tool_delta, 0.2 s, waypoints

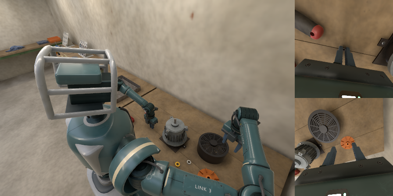R 347 617 372, -1 100 1, 51 1 -86, 50. L -45 856 718, 1 100 0, 66 -1 -75, 9. Base. Camera 869, -6 61 79, 100 10 0

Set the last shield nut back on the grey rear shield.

L500500491500500500491 B500500500
